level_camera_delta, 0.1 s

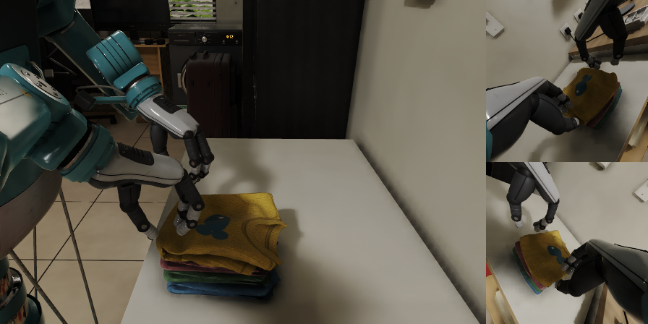R -102 288 393, 9 99 8, 93 -12 36, 22, tips 15 28 124, 21 65 125, 4 65 125. L -99 288 533, 10 99 -8, -92 12 38, 22, tips 15 -28 124, 21 -65 125, 4 -66 125. Base. Camera 1152, 0 44 90, 100 0 0

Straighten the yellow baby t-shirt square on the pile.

R511486487498506503501t500499500i500500500m500500500 L512486513502494503501t500500500i500500500m500500500 B500500500
